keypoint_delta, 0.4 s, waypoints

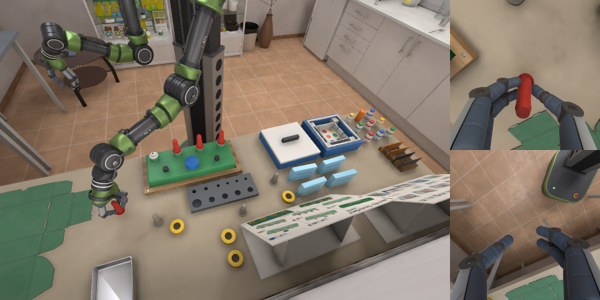R -713 602 855, 0 100 0, 99 0 -14, 37, tips 0 -28 146, 12 27 147, -12 26 147. L -370 752 322, 0 100 0, -40 0 -92, 14, tips 0 17 145, 12 -15 146, -12 -14 147. Base. Camera 814, 3 78 63, 100 -4 0

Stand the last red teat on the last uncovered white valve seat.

R500500500496500501505500500t500499500i500500500m500500500 L533441581506501514495501489t500491497i500507498m500507497 B500500500
